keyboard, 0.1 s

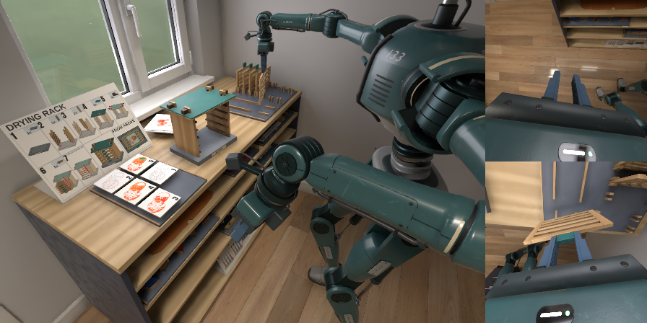R 95 412 1313, 1 100 2, 20 -2 98, 31. L -7 425 339, -41 91 9, 62 21 76, 24. Base. Camera 654, -1 60 80, 100 2 0

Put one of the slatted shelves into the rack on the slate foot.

R> x31 B -2 1 0.2
